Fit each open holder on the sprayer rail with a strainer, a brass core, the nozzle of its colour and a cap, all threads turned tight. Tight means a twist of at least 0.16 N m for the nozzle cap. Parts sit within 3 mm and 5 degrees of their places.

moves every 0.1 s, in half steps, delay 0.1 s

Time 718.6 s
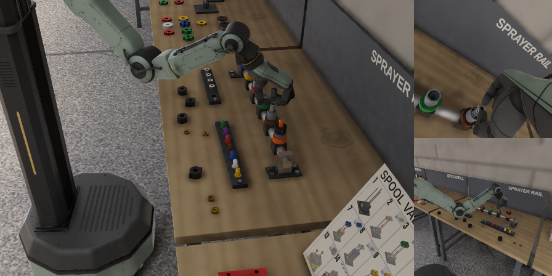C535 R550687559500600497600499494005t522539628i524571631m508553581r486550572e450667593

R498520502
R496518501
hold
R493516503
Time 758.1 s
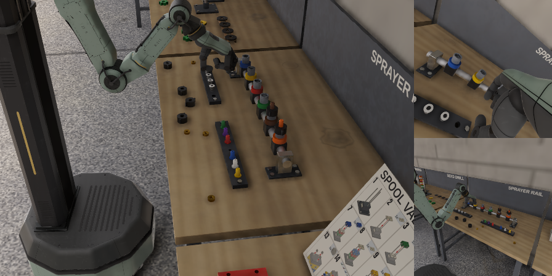C535 R507692627500600500600500502023t522530629i521592636m508553590r487548580e416694624

R479568557500496500500i502490497
R483566537i501494499
R492550519i501495500
R496532507i500498500
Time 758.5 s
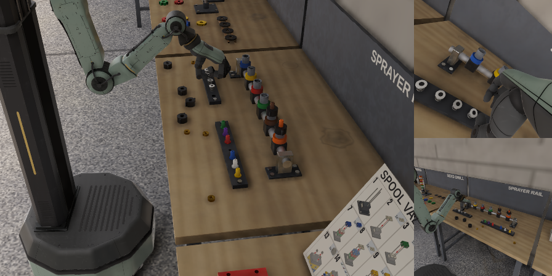C535 R503707638500600499600500503016t522532629i523582630m508553590r487548580e403697628

R500514502t500498499i500497499m500500499r500500499
Rt500499500i500499500r500500499
Rt500501500r499500500
Ri500501501r500500501
R500502498t500501500m500500501
R500510498
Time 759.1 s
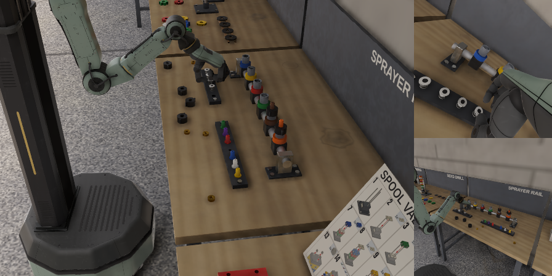C535 R503709638500600500600500503015t522532629i523579630m508553589r486548579e400698628

R502518498t500501500i500498500
R502522500t500505500i501495500
R502520500i501495500
R500516500i501495500
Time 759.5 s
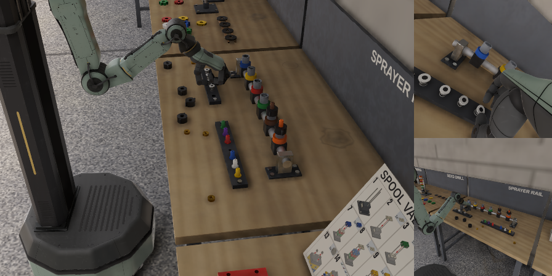C535 R503713638500600500600500503013t522534629i523578631m508553590r487548580e398698627

R500510498i500495500
Rt500501500i500495500
R500502500t500498500i500499499m500500499r500500499
Rt500501499i500498498m500500497r500500497
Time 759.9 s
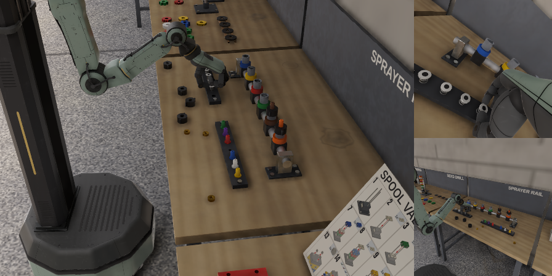C535 R503715638500600500600500503007t522537629i524573631m508553590r487548580e397698627

Rt501504498i501496497m500499496r500500496
Rm500500496
Rt501505498i501495498m500500496r500500496
Rm500500496
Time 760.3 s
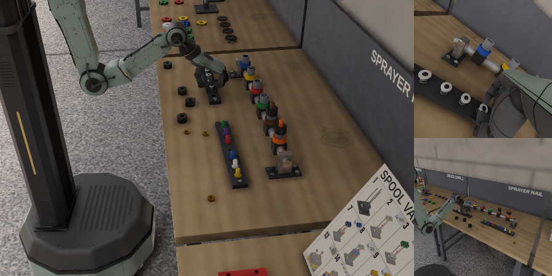C535 R503715638500600500600500503006t523537628i524572630m508552587r487548577e397698627

R500502500m500500496r500500497
R500500500t500505499m500500496r500501497
R500488500m500500496r500501497
R500474498
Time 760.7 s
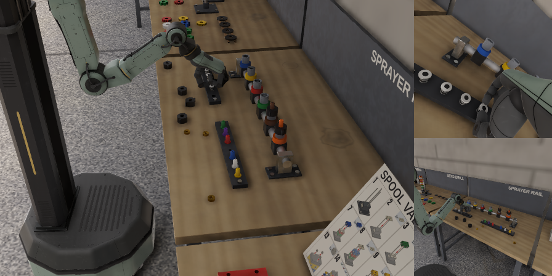C535 R503715638500600500600500503006t523538628i524572630m508553581r487549573e397698627

R505452495i501495499m500500497r500501497
R511432486
R526424465t500503499m500501498r500501498
R543428446500502502500i500497499m500501501r500501500
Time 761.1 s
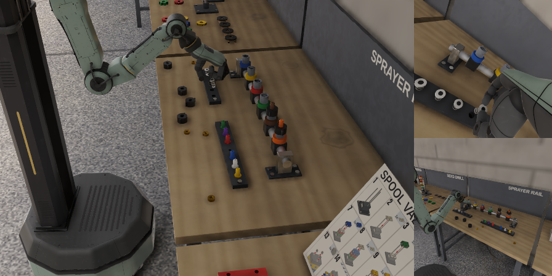C535 R504707637501600500600499503004t522538628i525570630m508553578r487550570e403697627

R554438432t500503499m500500502r500500502
R558450425500502500500
R561460422m500500503r500499502
R563466420500502500500
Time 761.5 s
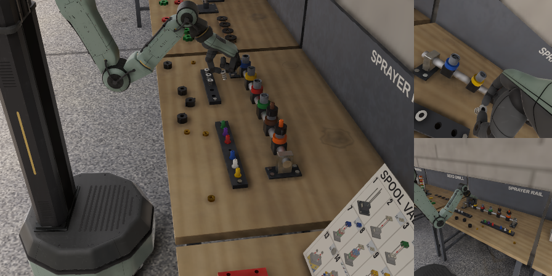C535 R515692623500600500600500502005t522538629i524570630m508553578r487550570e421692623

R564474418
R564480416498502500500
R564484416498504498500
R564486418
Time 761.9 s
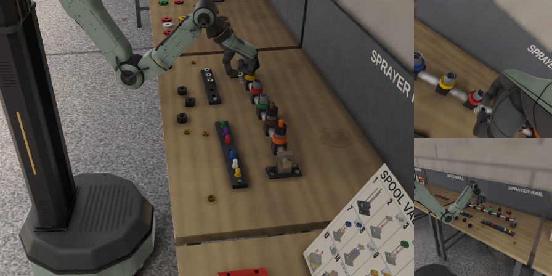C535 R529686605499600500600501501005t522538629i524570630m508553581r487550571e436684614

R560492423
R552500434
R537506455498502498500
R520508474
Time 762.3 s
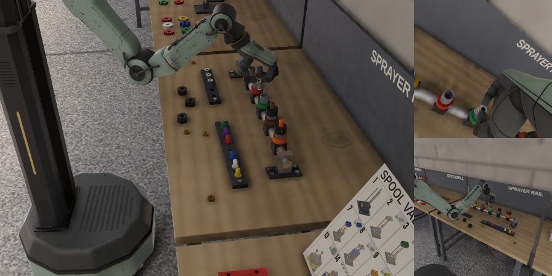C535 R542684588499600500600501500005t522538629i524570630m508553581r487550571e446675606

R509506490
hold
hold
R500500502500500500500
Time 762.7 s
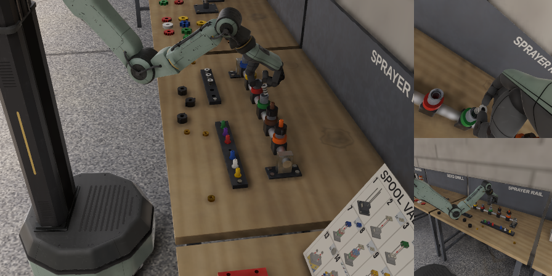C535 R545685585500600500600500499005t522538629i524570630m508553581r487550571e447674604

hold
R502500500501500506500
R504500501498500516500
R506500501497500524500
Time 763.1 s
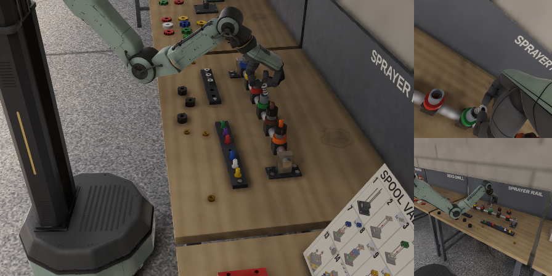C535 R545685585498600500600502499005t522538629i524570630m508553581r487550571e448673604

R508502502498500528500
R506500501499500524500
R502498500498500516500
R500498500498500508500
